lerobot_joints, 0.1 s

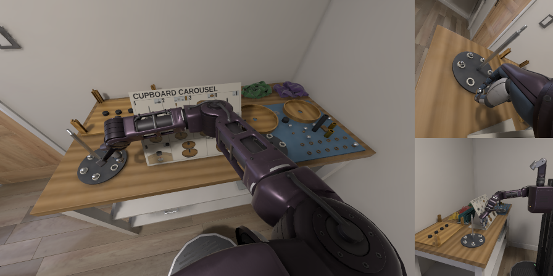R joints 81 11 -90 90 56 -60 47, 521 136 88, 0 3 -100, 77 64 2, 7, tips 13 25 105, 13 52 105, 6 38 53, -8 35 47, -18 34 43. Torso joints 649. Base. Head -26 49. Camera 122 -36 527, 59 -29 -75, -45 -90 0
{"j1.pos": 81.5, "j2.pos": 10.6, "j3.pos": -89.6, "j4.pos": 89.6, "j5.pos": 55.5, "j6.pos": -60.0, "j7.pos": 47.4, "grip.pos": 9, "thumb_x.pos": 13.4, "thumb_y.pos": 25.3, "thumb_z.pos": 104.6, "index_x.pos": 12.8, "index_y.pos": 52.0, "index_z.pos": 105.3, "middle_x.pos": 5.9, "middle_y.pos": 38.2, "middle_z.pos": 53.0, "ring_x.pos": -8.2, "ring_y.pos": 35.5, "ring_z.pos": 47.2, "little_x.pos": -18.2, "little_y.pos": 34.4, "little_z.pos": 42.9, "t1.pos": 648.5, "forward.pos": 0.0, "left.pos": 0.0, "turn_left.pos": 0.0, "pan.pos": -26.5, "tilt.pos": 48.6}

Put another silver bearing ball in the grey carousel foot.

{"j1.pos": 80.0, "j2.pos": 4.3, "j3.pos": -90.9, "j4.pos": 78.8, "j5.pos": 56.2, "j6.pos": -56.2, "j7.pos": 42.5, "grip.pos": 0, "thumb_x.pos": 14.5, "thumb_y.pos": 36.6, "thumb_z.pos": 101.5, "index_x.pos": 14.8, "index_y.pos": 41.3, "index_z.pos": 102.5, "middle_x.pos": 5.8, "middle_y.pos": 38.2, "middle_z.pos": 53.0, "ring_x.pos": -8.3, "ring_y.pos": 35.2, "ring_z.pos": 47.4, "little_x.pos": -17.9, "little_y.pos": 34.4, "little_z.pos": 42.9, "t1.pos": 648.0, "forward.pos": 0.1, "left.pos": 0.1, "turn_left.pos": 0.0, "pan.pos": -26.4, "tilt.pos": 48.6}
